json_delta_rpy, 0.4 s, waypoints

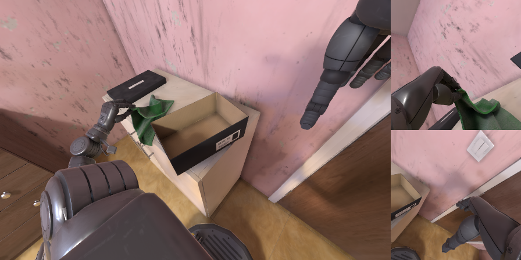R 364 52 344, 0 0 -100, 100 0 0, 96, tips 15 -12 123, 21 106 124, 4 106 125, -13 107 122, -28 104 102. L 254 605 120, 88 25 -40, -39 -11 -91, 0, tips 15 -37 126, 22 -51 126, 4 -49 126, -12 -47 122, -28 -49 109. Camera 129 59 484, 42 50 -76, 68 -72 -11

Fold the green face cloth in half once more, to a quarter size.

{"right": {"position": {"x": 0.1, "y": 0.6, "z": -0.3}}, "left": {"position": {"x": -3.8, "y": -8.4, "z": -6.1}, "rotation": {"roll": -0.2, "pitch": 0.0, "yaw": -0.4}, "thumb": {"thumb_x": 0.9, "thumb_y": -16.9, "thumb_z": -5.7}, "index": {"index_x": -1.5, "index_y": 9.2, "index_z": -3.4}, "middle": {"middle_x": 0.5, "middle_y": 5.8, "middle_z": -3.0}, "ring": {"ring_x": 0.0, "ring_y": -0.2, "ring_z": 0.0}, "little": {"little_x": 0.2, "little_y": -0.8, "little_z": 0.4}}}
